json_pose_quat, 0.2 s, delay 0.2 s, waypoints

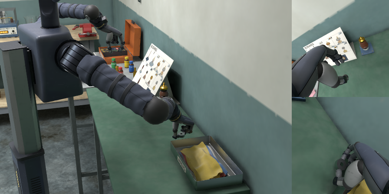R 526 -231 31, 1 0 -100, 99 15 1, 16, tips 17 25 107, 17 67 108, 6 45 63, -10 42 56, -22 42 51. L 422 198 363, 0 -5 -100, -100 0 0, 33, tips 16 -22 125, 24 -71 126, 6 -71 126, -10 -40 66, -22 -39 59. Base. Camera -378 -1454 843, 47 80 -37, 86 -51 -2
{"right": {"position": [0.526, -0.231, 0.031], "rotation": [0.004, 0.653, 0.758, 0.003], "gripper": 0.016, "thumb": [0.017, 0.025, 0.107], "index": [0.017, 0.067, 0.108], "middle": [0.006, 0.045, 0.063], "ring": [-0.010, 0.042, 0.056], "little": [-0.022, 0.042, 0.051]}, "left": {"position": [0.422, 0.198, 0.363], "rotation": [0.019, 0.708, -0.705, 0.015], "gripper": 0.033, "thumb": [0.016, -0.022, 0.125], "index": [0.024, -0.071, 0.126], "middle": [0.006, -0.071, 0.126], "ring": [-0.010, -0.040, 0.066], "little": [-0.022, -0.039, 0.059]}, "base": [0.000, 0.000, 0.000]}

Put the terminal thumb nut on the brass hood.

{"right": {"position": [0.532, -0.212, 0.085], "gripper": 0.001, "thumb": [0.018, 0.031, 0.104], "index": [0.019, 0.060, 0.105], "middle": [0.006, 0.046, 0.063], "ring": [-0.011, 0.042, 0.056], "little": [-0.021, 0.041, 0.052]}, "left": {"position": [0.422, 0.198, 0.362], "rotation": [0.018, 0.710, -0.704, 0.016], "gripper": 0.034, "thumb": [0.015, -0.022, 0.125], "ring": [-0.010, -0.041, 0.065], "little": [-0.021, -0.039, 0.058]}, "base": [0.000, 0.000, 0.001]}
